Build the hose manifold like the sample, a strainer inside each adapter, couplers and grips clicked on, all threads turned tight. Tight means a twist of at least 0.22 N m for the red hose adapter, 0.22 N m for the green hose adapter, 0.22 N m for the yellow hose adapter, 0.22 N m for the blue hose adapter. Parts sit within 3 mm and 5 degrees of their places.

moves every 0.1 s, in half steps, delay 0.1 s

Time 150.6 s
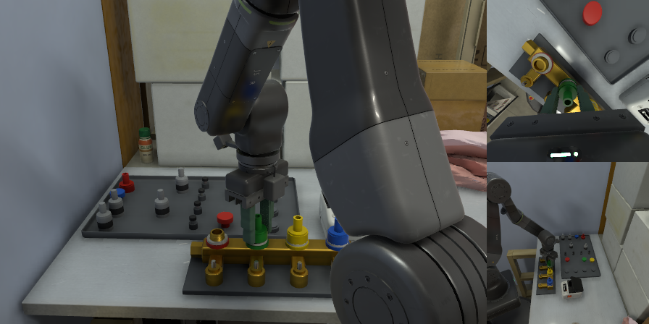C524 R504606412499600500573500568035e514468366

R500496502502610498500
R500496502502610498500
R500496502500610498500
R500496502500610498500
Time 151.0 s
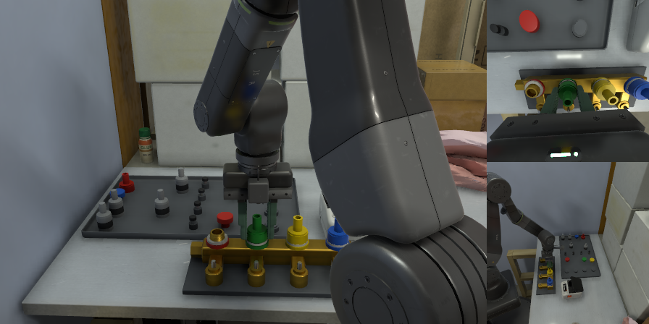C524 R504606412499600500600501491035e514468366

R500496502500610498500
R502496502500610498500
R502496502500610498500
R502496502500610498500
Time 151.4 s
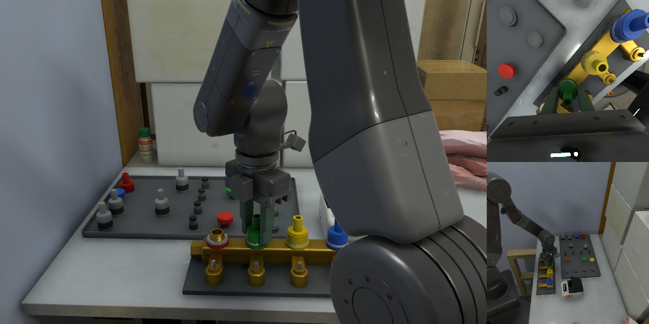C524 R504607412499600500560501420035e514468366

R502496502500610498500
R502496502498610498500
R502496500498610498500
R502496500498610498500
